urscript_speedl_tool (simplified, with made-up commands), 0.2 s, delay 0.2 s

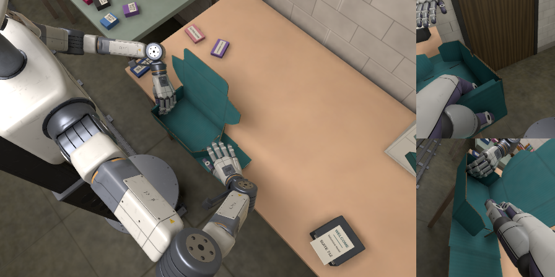R -26 1023 289, -5 99 13, -36 -14 92, 30, tips 55 104 75, 27 143 96, 4 153 102, -17 144 97, -40 122 85. L -283 1097 591, -28 88 -38, -54 19 82, 2, tips 18 -54 122, 20 -73 125, 4 -70 125, -12 -66 121, -27 -69 109. Camera 1933, -7 92 38, 100 7 0

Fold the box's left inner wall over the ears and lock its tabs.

right: speedl(in_tool([0.000, 0.000, 0.000, 0.00, 0.00, 0.00]), a=5)
right: rq_move(175)
right: set_thumb([0.000, 0.000, 0.000])
right: set_index([0.000, 0.000, 0.000])
right: set_middle([0.000, 0.000, 0.000])
right: set_ring([0.000, 0.000, 0.000])
right: set_little([0.000, 0.000, 0.000])
left: speedl(in_tool([-0.013, 0.004, 0.011, 0.00, 0.00, 0.00]), a=5)
left: rq_move(255)
left: set_thumb([-0.005, 0.031, 0.025])
left: set_index([0.000, -0.020, 0.005])
left: set_middle([0.004, -0.010, 0.001])
left: set_ring([0.002, -0.005, 0.004])
left: set_little([0.000, 0.000, 0.000])
